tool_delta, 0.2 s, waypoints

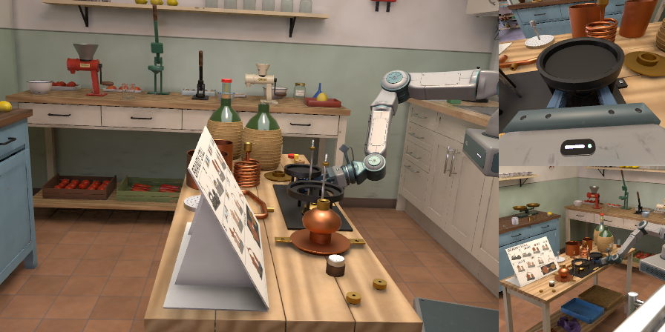R 213 439 1492, -95 32 5, 5 -1 100, 49. Base. Camera 1231, 1 25 97, 100 -5 0

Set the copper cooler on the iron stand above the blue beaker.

R489501458500500500500 B500500500
